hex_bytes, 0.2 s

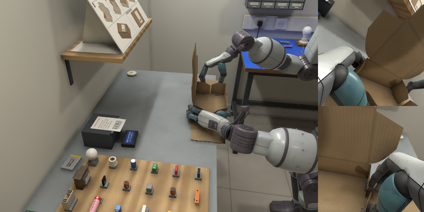R 255 620 1130, -9 92 -39, -94 4 33, 36, tips 13 32 151, 28 91 154, 6 87 153. L 211 627 929, 17 24 95, 98 -2 -17, 119, tips 18 22 146, 28 -143 146, 6 -138 150. Base. Camera 1467, -1 55 84, 100 1 0

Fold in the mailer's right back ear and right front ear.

8627EB82A7EF7F77DC9A27EE73781D80288B80E80086380D8008008008008008000008127E580D7FF812806800800800800800800
